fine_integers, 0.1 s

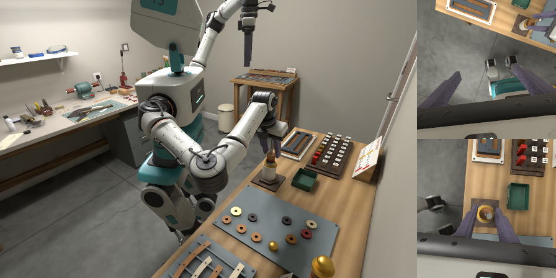R 457 -93 134, 19 32 -93, 86 -51 0, 42. L 337 160 439, 0 0 -100, 0 -100 0, 128. Base. Camera 389 -832 604, -22 85 -49, 97 22 -5
45651,-9343,13448,-25262,-14444,-4958,4180,33672,16031,43922,31396,27,9,12800,0,0,0

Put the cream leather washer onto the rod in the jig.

45331,-9974,13648,-25261,-14450,-4973,4180,33669,16028,43922,31396,25,9,12800,-14,-1,1
